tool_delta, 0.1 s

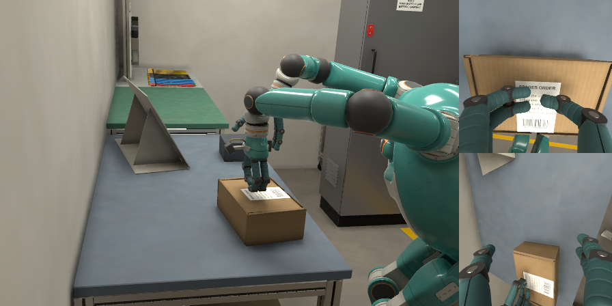R 102 385 1362, -40 91 -13, 86 42 28, 126, tips 0 -75 146, 12 74 147, -12 74 146. L 84 464 1135, 0 100 0, -31 1 95, 13, tips 0 16 130, 12 -15 131, -12 -14 131. Base. Camera 566, 1 31 95, 100 -5 0

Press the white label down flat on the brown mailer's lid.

R514498499501502500500t500500500i500499500m500500500 L499504515500500500501t500500500i500500500m500500500 B500500500
